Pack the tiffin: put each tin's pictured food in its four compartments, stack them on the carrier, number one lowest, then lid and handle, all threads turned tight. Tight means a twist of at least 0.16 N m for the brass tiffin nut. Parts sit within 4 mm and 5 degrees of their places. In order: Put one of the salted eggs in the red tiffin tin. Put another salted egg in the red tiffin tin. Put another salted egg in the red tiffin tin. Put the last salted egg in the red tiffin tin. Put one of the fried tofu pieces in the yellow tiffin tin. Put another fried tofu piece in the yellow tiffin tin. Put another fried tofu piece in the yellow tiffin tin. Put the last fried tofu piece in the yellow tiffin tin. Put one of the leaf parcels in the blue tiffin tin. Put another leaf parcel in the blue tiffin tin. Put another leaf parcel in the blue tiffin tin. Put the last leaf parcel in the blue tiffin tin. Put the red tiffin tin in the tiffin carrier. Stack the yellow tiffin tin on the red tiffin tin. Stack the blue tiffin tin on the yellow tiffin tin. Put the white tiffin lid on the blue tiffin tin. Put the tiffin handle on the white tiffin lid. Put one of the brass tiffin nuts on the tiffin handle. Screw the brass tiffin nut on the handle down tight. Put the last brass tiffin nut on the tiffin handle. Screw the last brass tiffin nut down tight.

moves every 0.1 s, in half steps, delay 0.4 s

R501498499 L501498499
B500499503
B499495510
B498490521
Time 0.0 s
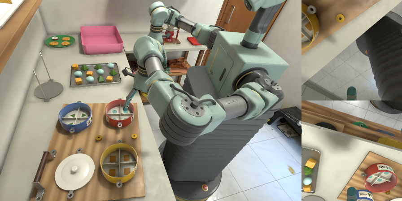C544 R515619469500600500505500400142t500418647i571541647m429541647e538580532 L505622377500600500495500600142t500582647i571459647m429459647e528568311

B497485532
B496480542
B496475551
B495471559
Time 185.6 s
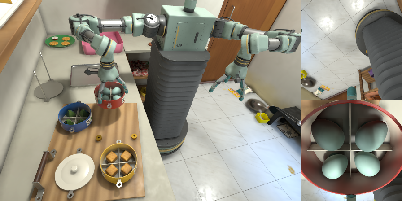C544 R461640413500600500538500592142t500418646i568539647m428541645e420583471 L608622411500600500402500481142t500582647i571459647m429459647e671568443

R391468568500496500500
R391470568500496500500
R391468568500494500500t499528506i469480505m533476506
R391468568501494501500
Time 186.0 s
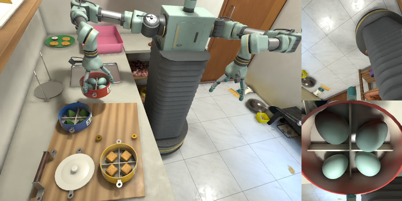C544 R438635426500600500534500594142t500418646i568539647m428540645e418570496 L608622411500600500402500481142t500582647i571459647m429459647e671568443

R391468568500494503500e514478550
R391468568499494501500
R391470568500494500500
R391472560
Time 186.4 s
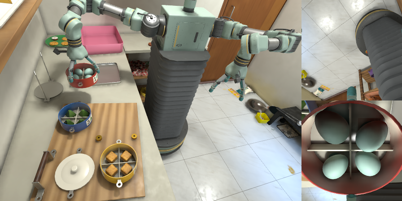C544 R420631437501600500532500595142t500418646i568539647m428540645e420565507 L608622411500600500402500481142t500582647i571459647m429459647e671568443

R394474546501496501500
R395480523t499528506i470480505m532476506
R397484505e486510442
R401490489499498501500
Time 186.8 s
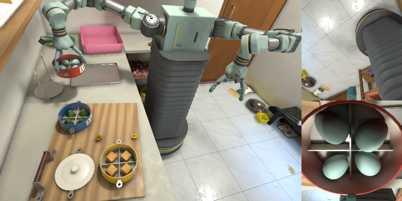C544 R397626451501600500528500596142t500418646i568539647m428540645e423560516 L608622411500600500402500481142t500582647i571459647m429459647e671568443

R408492482
R424494481
R440494486
R459494492t499529506i471480505m531475506
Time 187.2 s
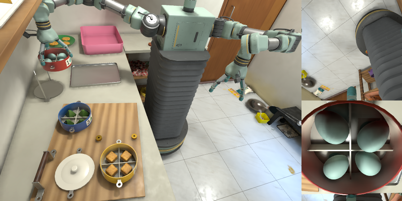C544 R378623454501600500526499596142t500418645i568539647m428540645e421560507 L608622411500600500402500481142t500582647i571459647m429459647e671568443

R475494497
R489494500
hold
hold
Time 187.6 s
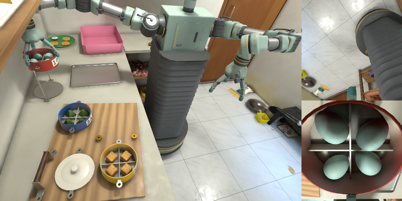C544 R364623451501600500526500597142t500418645i568539647m428540645e419564493 L608622411500600500402500481142t500582647i571459647m429459647e671568443

Rt499529506i472480505
hold
hold
hold
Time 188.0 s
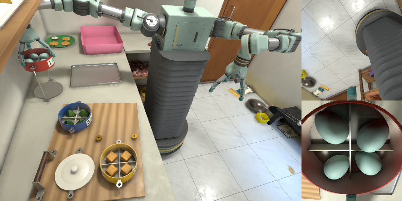C544 R361623450501600500526500597142t500418645i568539647m428540645e419565491 L608622411500600500402500481142t500582647i571459647m429459647e671568443

R504492504t499530506i473481505
hold
hold
R506494503
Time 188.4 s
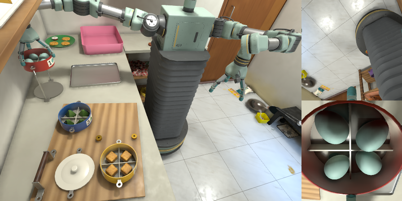C544 R361623450501600500526500597142t500417645i568538647m428540645e419565491 L608622411500600500402500481142t500582647i571459647m429459647e671568443

hold
hold
Rt499530506i474481505
R503494503t499530506m530475506
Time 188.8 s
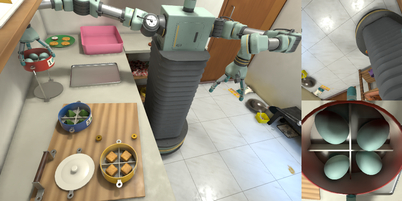C544 R361623450501600500526500597142t500418645i568539647m428540645e419564491 L608622411500600500402500481142t500582647i571459647m429459647e671568443

R503494500501498499500t499530506i475481505
R503494497t499530506
R503496492503498497500t499530506
R502498493500498497500t499530506
R504502496t499530506
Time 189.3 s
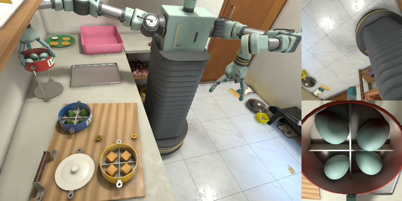C544 R361623450501600500526500597142t500418645i568538647m428540645e419564491 L608622411500600500402500481142t500582647i571459647m429459647e671568443

R504506502t499530506
R504512504500500500500t499530506i476481505
R504514504t499531506
R503512503t499531506
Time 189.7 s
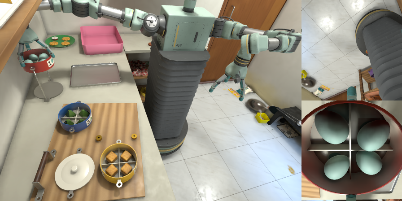C544 R361624448503600501524498597142t500418645i568538647m428540645e419566487 L608622411500600500402500481142t500582647i571459647m429459647e671568443

Rt499531506
R503498503t499531506
Rt499531506
Rt499531506i477482505
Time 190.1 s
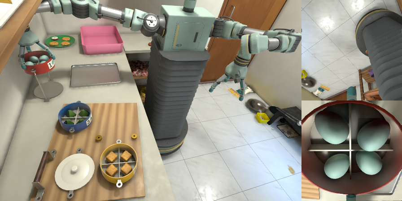C544 R361626448503600501524498597142t500418645i568538647m428540645e419567487 L608622411500600500402500481142t500582647i571459647m429459647e671568443

R504494504t499531506
Rt498531506
R504502504t498531506
R504514504t498531506m529474506
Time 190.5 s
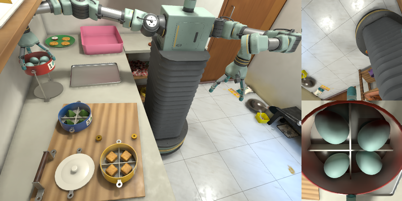C544 R361627448503600501524498597142t500418646i568538647m428540645e419567487 L608622411500600500402500481142t500582647i571459647m429459647e671568443

R504536504t498531506
R504558502t498531506i478482505
R503574503t498531506
R503580503t498531506
R503582503t498531506
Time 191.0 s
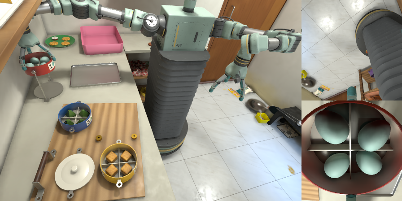C544 R361629448503600501524498597142t500418646i568538647m428540645e418568487 L608622411500600500402500481142t500582647i571459647m429459647e671568443

R504582502t498531506
R503580503t498531506
R504574504t498532506i479482505
R503562506t498532506
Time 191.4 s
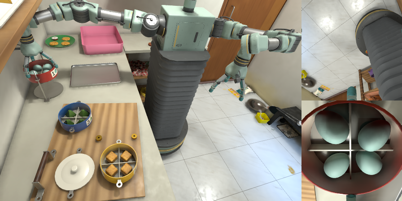C544 R361644448503600501524498597142t500418646i569538647m428540645e417575487 L608622411500600500402500481142t500582647i571459647m429459647e671568443

R503544503t498532506
R503526503t498532506
R503514503t498532506
R503504503t498532506
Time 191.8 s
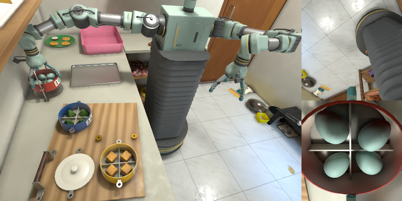C544 R361659448503600501524498597142t500418646i569538647m428540645e417581483 L608622411500600500402500481142t500582647i571459647m429459647e671568443

Rt498532506
Rt498532506i480483505m528474506
Rt498532506
Rt498532506
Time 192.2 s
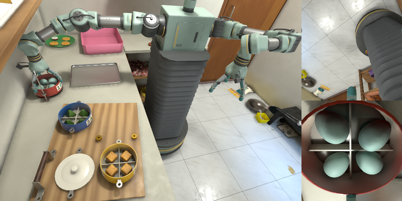C544 R361665448503600501524498597142t500418646i569538647m428540645e418583481 L608622411500600500402500481142t500582647i571459647m429459647e671568443

Rt498532506
R504498504t498531506i481483505
R508498506t498531506
R515498507t498532506
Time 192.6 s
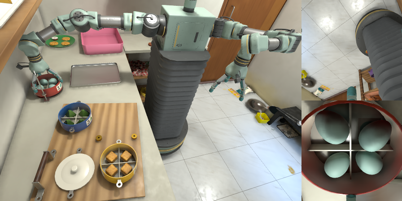C544 R361665448502600501524499597142t500418646i569539647m428540645e418583481 L608622411500600500402500481142t500582647i571459647m429459647e671568443

R522496509501500499500t498532506e498490527
R531496512t498532506m526475506
R538494514t498533507
R536494512t498533506i480486505m524475505
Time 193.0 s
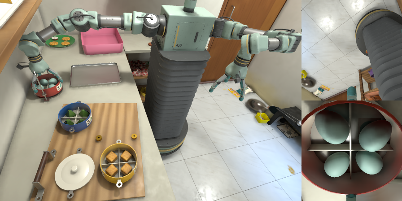C544 R361665448502600501524499597142t500418646i569539647m428540645e418582482 L608622411500600500402500481142t500582647i571459647m429459647e671568443

R529494511t498532506
R520494506t498532506
Rt498532506
Rt499532506m523475505
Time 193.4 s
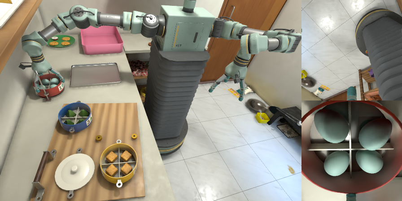C544 R365666450502600501524499597142t500417645i570537647m429539646e417578490 L608622411500600500402500481142t500582647i571459647m429459647e671568444

Rt499531506i480486505
Rt499530506m524479505
Rt499529506m523480505
Rt499528506i480486505
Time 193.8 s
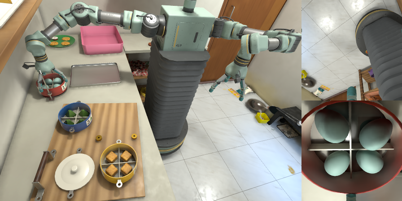C544 R368665450502600501524498597142t500418645i571538646m429538646e417577491 L608622411500600500402500481142t500582647i571459647m429459647e671568443

R503498503t499514504i490493504m511490504
Rt500499500i500499500m500500501
Rt500498500i501500500m499501500
Rt500497500i502501500m498501500
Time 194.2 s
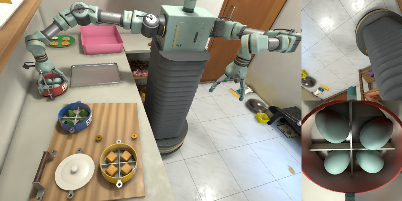C544 R368665450503600501524498597142t500419646i571538646m428537646e417577491 L608622411500600500402500481142t500582647i571459647m429459647e671568443

Rt500498499i503502499m498501499
Rt500494497i505504497m495504497
Rt500492495i506505495m495506496
Rt500495497i504504497m497505497
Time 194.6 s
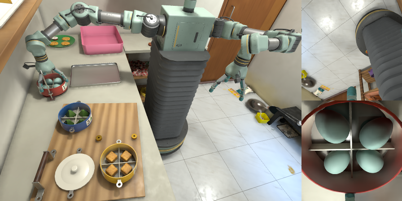C544 R368666451503600501524498597142t500415645i573539645m426538645e417578491 L608622411500600500402500481142t500582647i571459647m429459647e671568443

Rt500499499
Rm500502499
Ri499501500
hold
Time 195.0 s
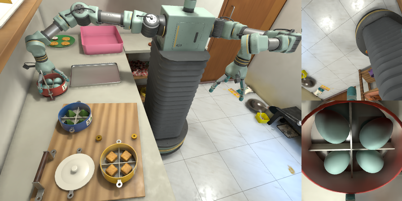C544 R368666451503600502524498597142t500408641i579544642m421544642e417578491 L608622411500600500402500481142t500582647i571459647m429459647e671568443

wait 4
R501496501
hold
hold
R501488501
R501476501
R501454501
R503430503
R501402504
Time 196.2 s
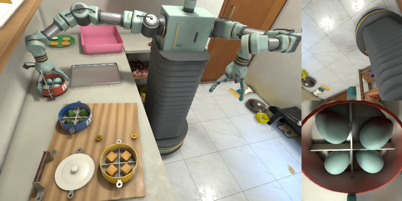C544 R368665450503600502524498597142t500409641i579546641m421546641e417578490 L608622411500600500402500481142t500582647i571459647m429459647e671568443

R501384504
R503372503e507454516
R506372500
R517388492500496500500
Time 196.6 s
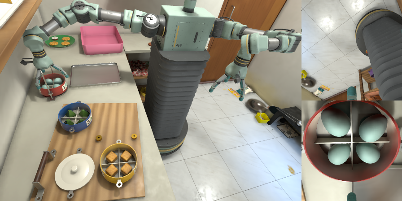C544 R368655450503600502524498597142t500409641i579546641m421546641e417573494 L608622411500600500402500481142t500582647i571459647m429459647e671568443

R532412481500492500500
R555446462499486499500
R573474449499482499500
R589498437499478499500
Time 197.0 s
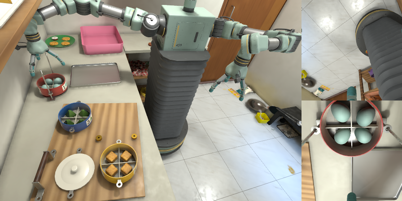C544 R369635450502600501524498597142t500409641i579546641m421546641e419566496 L608622411500600500402500481142t500582647i571459647m429459647e671568443

R599510430499476501500
R604516426499476501500e495518480
R606518426499476501500
R604518426499476499500
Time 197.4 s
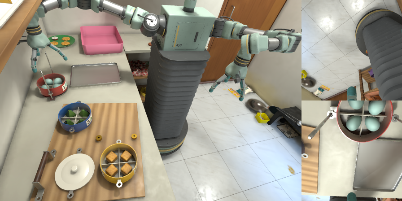C544 R378626443503600502515498599142t500409641i579546641m421546641e420559497 L608622411500600500402500481142t500582647i571459647m429459647e671568443

R605520427499474499500
R604520426499474499500
R605518427497474500500
R604518426497476500500
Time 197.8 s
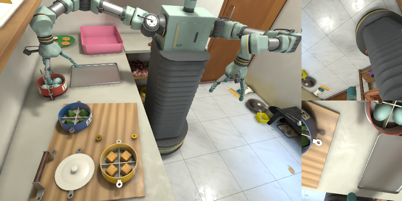C544 R397629429501600501500499600142t500409641i579546641m421546641e420560495 L608622411500600500402500481142t500582647i571459647m429459647e671568443

R604518426497474500500
R605520427500474500500
R602518427500474500500
R602520427500476500500e525626399
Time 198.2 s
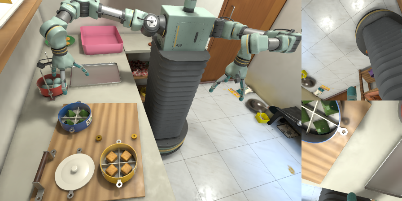C544 R415633415501600501484499599142t500409641i579546641m421546641e419565486 L608622411500600500402500481142t500582647i571459647m429459647e671568443

R602520427497476500500e539614393
R606518426497474500500e549590395
R606516426499474501500e555554395
R605516427499474501500e559530397
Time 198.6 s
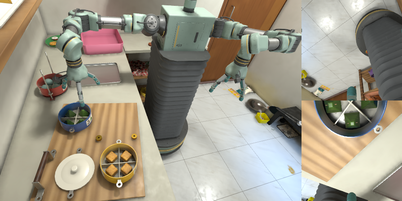C544 R436638399501600501466499594142t500409641i579546641m421546641e421586467 L608622411500600500402500481142t500582647i571459647m429459647e671568443

R602516427499476501500e560514404
R595516434499476501500e561510411
R583514440499480501500e558502422
R563510456499484501500e547498442
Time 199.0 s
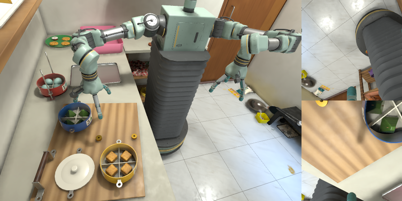C544 R453641387501600501453500588142t500409641i579546641m421546641e427597453 L608622411500600500402500481142t500582647i571459647m429459647e671568443

R545506471499490499500e533496460
R524502488e519502479
R510498496499498499500
hold
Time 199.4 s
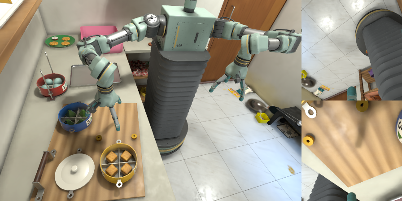C544 R469644374500600501441499581142t500409641i579546641m421546641e437598438 L608622411500600500402500481142t500582647i571459647m429459647e671568443

hold
hold
B501500500
B506501500
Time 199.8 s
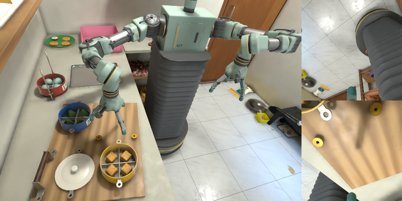C544 R473645371500600500438500579142t500409641i579546641m421546641e441598433 L608622411500600500402500481142t500582647i571459647m429459647e671568443

B515502500
B526503499
B536504499
B543505499
B548505499
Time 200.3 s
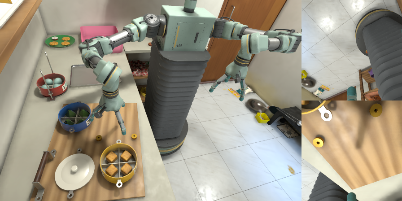C544 R474645370500600500438500579142t500409641i579546641m421546641e442598430 L609621410500600500402500481142t500582647i571459647m429459647e672568441

B549505499
R500494508 B548505499
B543505499
B537504498
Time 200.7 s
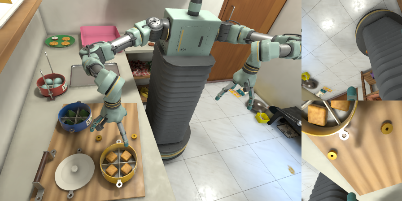C544 R478645355500600500438500579142t500409641i579546641m421546641e446598419 L613622395500600500402500481142t500582647i571459647m429459647e675568429

B528503499
B517502500
hold
hold
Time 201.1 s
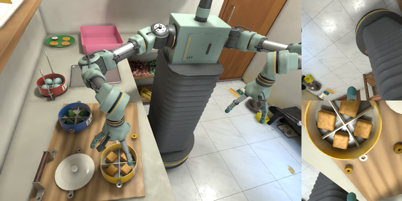C544 R484645335500600500439500579142t500409641i579546641m421546641e451598398 L619622375500600500402500482142t500582647i571459647m429459647e681568407

hold
hold
hold
hold
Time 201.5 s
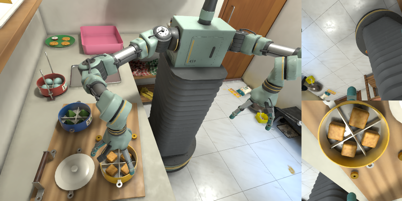C544 R485645332500600500439500579142t500409641i579546641m421546641e452598394 L620622371500600500402500482142t500582647i571459647m429459647e683568403

hold
hold
hold
hold
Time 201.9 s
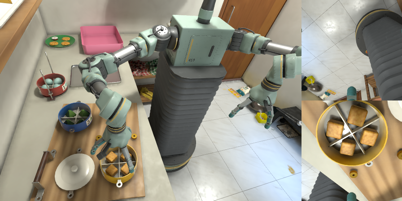C544 R485645332500600500439500579142t500409641i579546641m421546641e453598394 L620622371500600500402500482142t500582647i571459647m429459647e683568403

hold
R501516501t500501500m501500500
R501538504
R500566506
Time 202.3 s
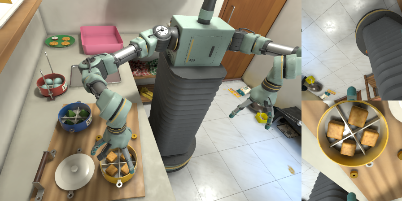C544 R485645332500600500439500579142t500409641i579546641m421546641e453598394 L620622371500600500402500482142t500582647i571459647m429459647e683568403

R498580507
R500578506
R501564504
R503540503
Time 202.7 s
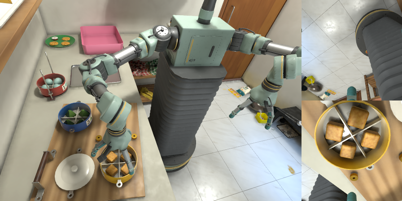C544 R485651332500600500439500579142t500410641i579546641m422545641e453601395 L620622371500600500402500482142t500582647i571459647m429459647e683568403

R503524503
hold
hold
R500496503
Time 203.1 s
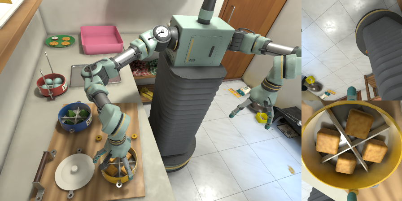C544 R484664332500600500439500579142t500410641i579546641m422545641e453607396 L620622371500600500402500482142t500582647i571459647m429459647e683568403

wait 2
Rt500503502i496498502m501499501
Rt500510505i490494505m508495505
Rt500510505i490494505
Rt500509503m508495504
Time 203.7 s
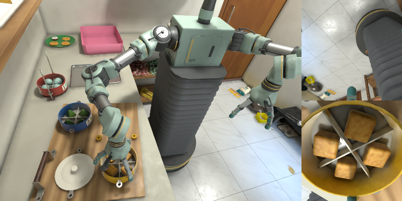C544 R484666332500600500439500579142t500410641i579546641m422545641e453608396 L620622371500600500402500482142t500582647i571459647m429459647e683568403

Rt500502501m497502499
Rt500503501i483490505m510494504
Rt500515504i468481506m526485507
Rt500525505i458475504m539477507
Ri460478504m537480507
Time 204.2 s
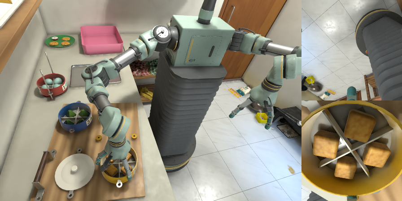C544 R484666332500600500439500579142t500418645i571541645m426543644e453608396 L620622371500600500402500482142t500582647i571459647m429459647e683568403

R501498501500498500500t500524505i462480504m534482507
Rt500521505i465481504m532482507
Rt500520505i466482504m530483507
Rt500518505i469483505m528484507
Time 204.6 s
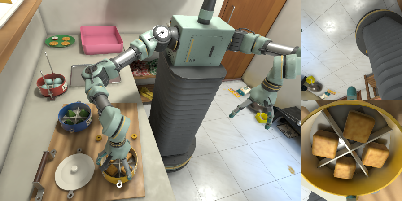C544 R484666332500600500439500579142t500418645i568538647m428540645e453608396 L620622371500600500402500482142t500582647i571459647m429459647e683568403

Rt500517505i470484505m527485507
R503496503t500516504i472484505m525485507
R501490501t500517505i472485505m525486507
R501480501
R501454501
R501428504t499519505i471485505m527485507
R497404511
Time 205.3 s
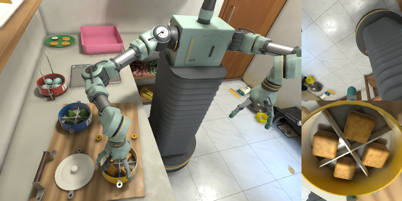C544 R484666332500600500438500579142t500418645i568538647m428541645e454608396 L620622371500600500402500482142t500582647i571459647m429459647e683568402

R488398522t499520505i470484505m528485507
R472410543
R456430564500498500500
R440452585
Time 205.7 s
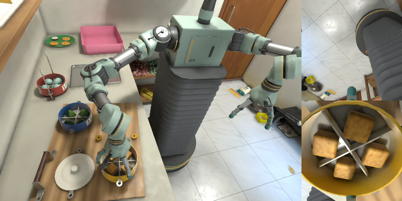C544 R484660332500600500438500579142t500418645i568538647m427540645e453605396 L620622371500600500402500482142t500582647i571459647m429459647e683568403

R430466600500496500500
R425476607
R424478609500496500500
R424478609
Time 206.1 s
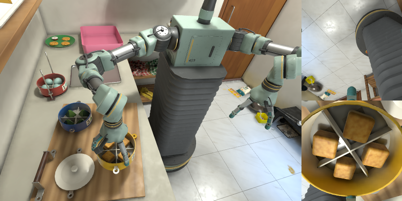C544 R480644338500600500438500578142t500418645i568538647m427540645e447596401 L620622371500600500402500482142t500582647i571459647m429459647e683568403

R424478609500496500500t499520505i471484505m528484507
R424478609t499520505
R424478609t499520505
R424478609503498500500t499520505i472484505
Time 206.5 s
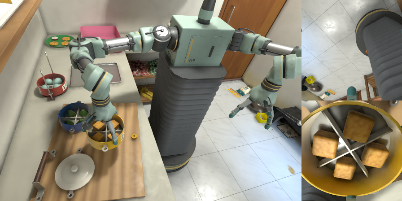C544 R465639359500600499436500577142t500418645i568538647m427540645e433586426 L620622371500600500402500482142t500582647i571459647m429459647e683568403

R424476609503496500500t498520505
R424476609t498520505
R423476607500496500500t498520505
R424478609t498520505
